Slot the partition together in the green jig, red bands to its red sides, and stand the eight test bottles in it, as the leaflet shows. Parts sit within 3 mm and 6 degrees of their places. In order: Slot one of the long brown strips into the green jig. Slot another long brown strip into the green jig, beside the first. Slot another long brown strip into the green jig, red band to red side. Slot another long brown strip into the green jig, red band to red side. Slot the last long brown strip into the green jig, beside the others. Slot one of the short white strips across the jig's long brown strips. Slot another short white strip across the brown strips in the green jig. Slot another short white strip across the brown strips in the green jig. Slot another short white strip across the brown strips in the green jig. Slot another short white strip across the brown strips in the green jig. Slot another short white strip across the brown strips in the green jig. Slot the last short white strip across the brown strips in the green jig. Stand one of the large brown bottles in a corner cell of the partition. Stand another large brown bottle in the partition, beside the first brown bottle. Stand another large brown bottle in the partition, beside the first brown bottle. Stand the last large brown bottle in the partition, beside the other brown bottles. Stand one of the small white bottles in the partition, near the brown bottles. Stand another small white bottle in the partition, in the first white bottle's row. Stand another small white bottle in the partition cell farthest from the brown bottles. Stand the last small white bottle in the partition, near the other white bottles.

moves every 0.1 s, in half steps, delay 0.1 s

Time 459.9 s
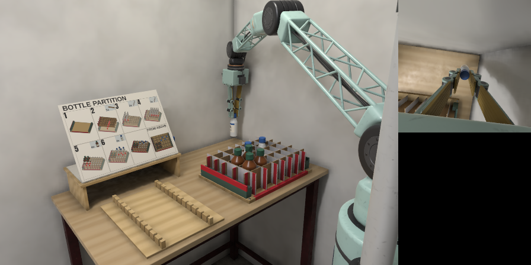C518 R543608666496600505578500562028e575491554

R539450410
R541456404
R542456406
R542458406
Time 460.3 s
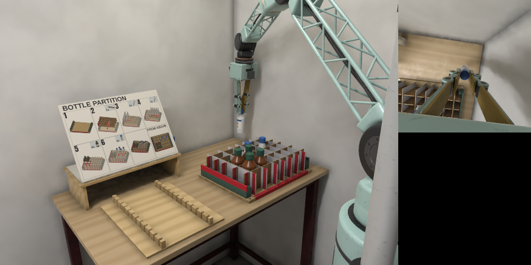C518 R551598647495600507578499562028e581467539

R542458406
R541460404
R541460404
R542462405
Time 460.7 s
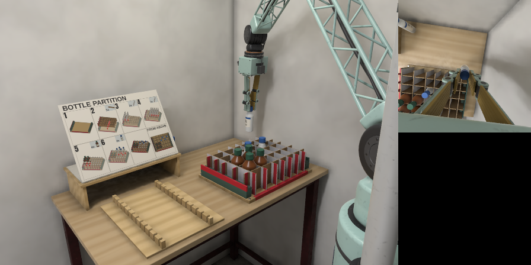C518 R560589627495600507578499562028e586449523

R541466408
R535478419
R529494434
R517520461
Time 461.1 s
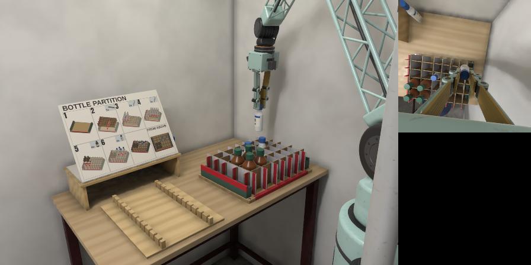C518 R567584609495600507578499562028e592436508

R507540485
R502546501
R501536503
R500518500
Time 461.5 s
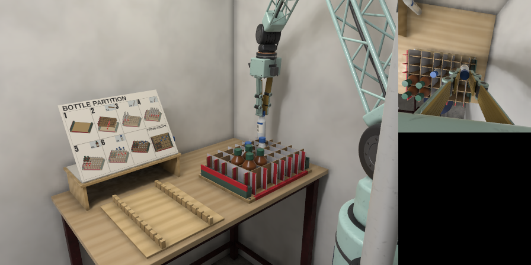C518 R569591606496600504578500562028e592436509

R500506500
hold
hold
hold
R500506500
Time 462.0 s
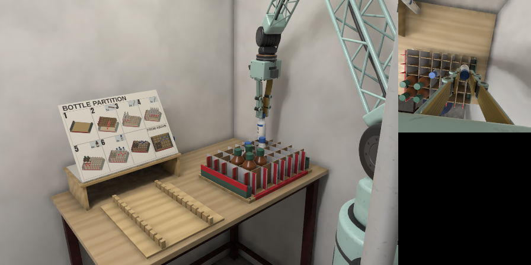C518 R569593606496600505578500562028e592437510

R500514500
R500520500
R500520500
R500526500
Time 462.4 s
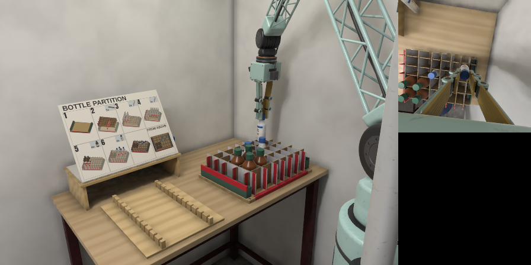C518 R569595606496600504578500562028e592438511

R500536500
R500548500
R500554500
R500554500
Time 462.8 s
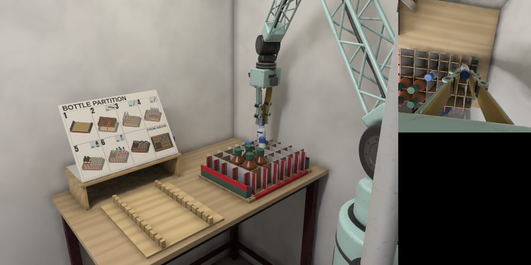C518 R569603606496600504578500562028e591441515

R500552500
R501544498
R501534498
R500520500
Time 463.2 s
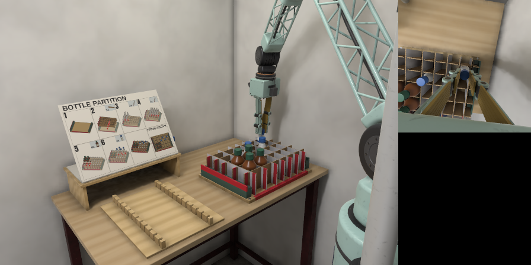C518 R569614606496600504578500562028e590446521

R500512500
R500506500
R500504500
hold
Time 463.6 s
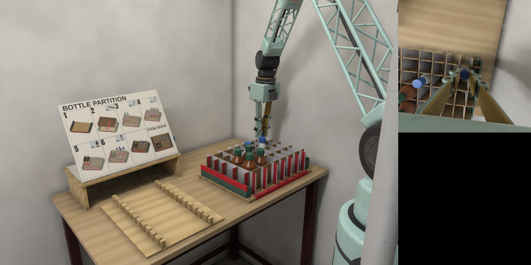C518 R569617605496600504578500562028e589447522

hold
R500500500
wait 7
R500500500500500500513
hold
hold
hold
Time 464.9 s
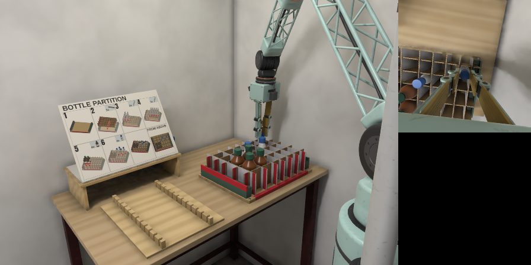C518 R569617605496600505578500562041e589447522

hold
hold
R500482500
R498464499500500500507
R484454499
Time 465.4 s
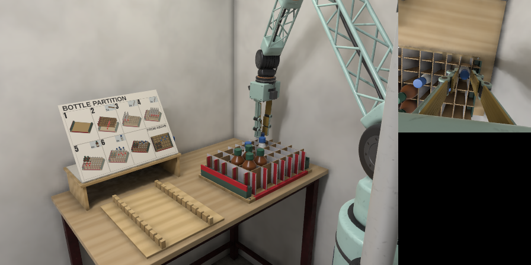C518 R569615606496600505578500562041e589447522

R462460500
R429472504
R402482503500500500500
R388492507
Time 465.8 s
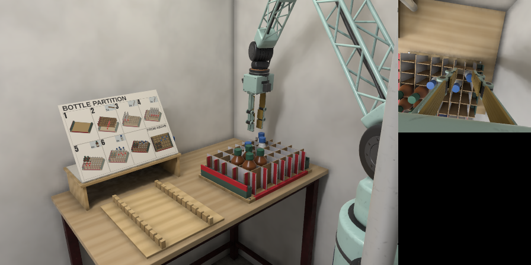C518 R559607606496600505578500562048e586444517

R386496506501500503500
R384498507
R384498506503500503500
R384498506
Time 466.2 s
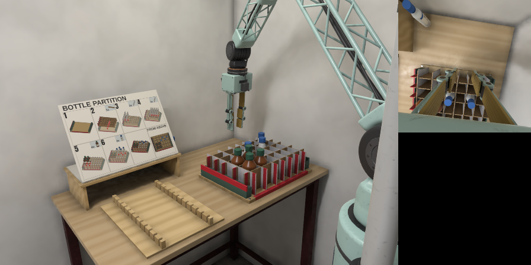C518 R534606607497600505578499562048e573447517

R384498506503500505500
R384500506
R384498506503500505500
R384498506
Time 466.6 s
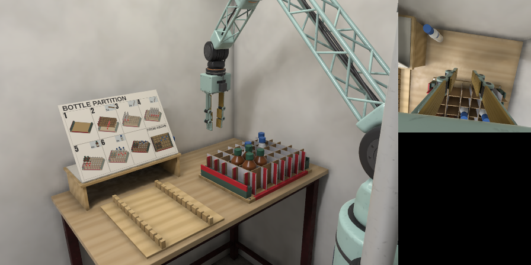C518 R510606609496600506578499562048e560453518

R384498507504498506500
R384498507
R384498506
R386502506503500505500
